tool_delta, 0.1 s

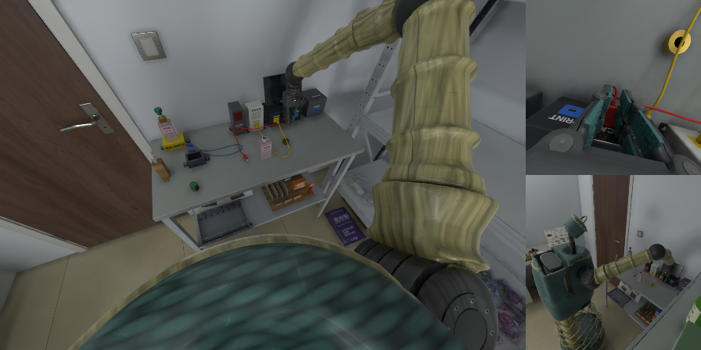R 141 561 825, 0 100 0, -93 0 -37, 16. Base. Head -20 52. Camera 614, 0 79 61, 100 0 0

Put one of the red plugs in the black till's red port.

R501500500500500501512 B500500500 E500500
